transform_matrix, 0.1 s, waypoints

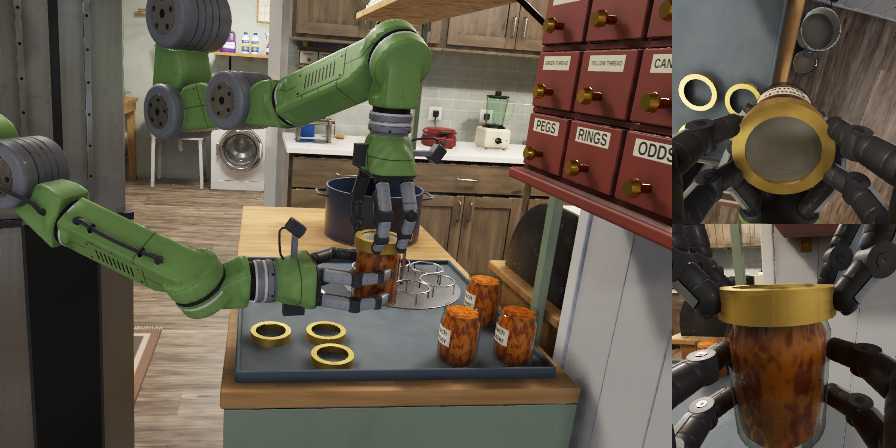R 510 354 191, 31 95 0, 95 -31 0, 61, tips 18 -41 146, 18 36 147, -18 36 146, -18 -41 146. L 509 359 253, 0 0 -100, 96 -27 0, 55, tips 19 35 146, 18 -36 146, -18 -35 146, -18 35 146. Base. Camera 1119 -144 485, -79 55 -27, 55 83 7
right matrix: -0.003 0.950 0.312 0.510 0.003 -0.312 0.950 0.354 1.000 0.004 -0.002 0.191; gripper: 0.061; thumb: 0.018 -0.041 0.146; index: 0.018 0.036 0.147; middle: -0.018 0.036 0.146; ring: -0.018 -0.041 0.146
left matrix: 0.266 0.964 -0.004 0.509 0.964 -0.266 -0.001 0.359 -0.002 -0.003 -1.000 0.253; gripper: 0.055; thumb: 0.019 0.035 0.146; index: 0.018 -0.036 0.146; middle: -0.018 -0.035 0.146; ring: -0.018 0.035 0.146
base: 0.000 0.000 0.000

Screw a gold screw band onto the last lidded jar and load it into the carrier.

right matrix: -0.002 0.952 0.306 0.510 -0.001 -0.306 0.952 0.352 1.000 0.001 0.002 0.190; gripper: 0.046; thumb: 0.018 -0.012 0.140; index: 0.018 -0.002 0.134; middle: -0.018 -0.002 0.133; ring: -0.018 -0.002 0.135
left matrix: 0.432 0.902 0.000 0.508 0.902 -0.432 -0.005 0.359 -0.005 0.002 -1.000 0.255; gripper: 0.041; thumb: 0.018 0.008 0.138; index: 0.022 0.002 0.133; middle: -0.014 0.003 0.133; ring: -0.014 -0.002 0.133
